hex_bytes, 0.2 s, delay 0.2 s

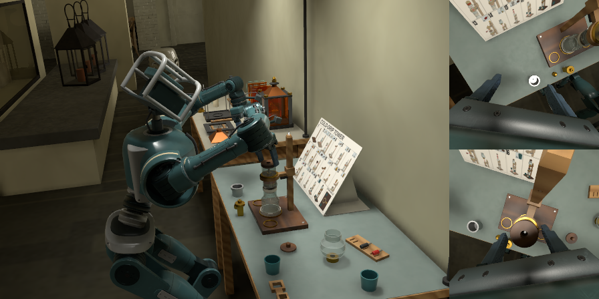R 119 658 1622, 23 96 16, 64 -3 -77, 70. L 57 629 1884, 22 97 -12, -48 0 -88, 92. Base. Camera 897, -2 35 94, 100 7 0

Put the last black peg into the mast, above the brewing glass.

85B99578E7ED7E68345DC8008008008008008002A1800800800
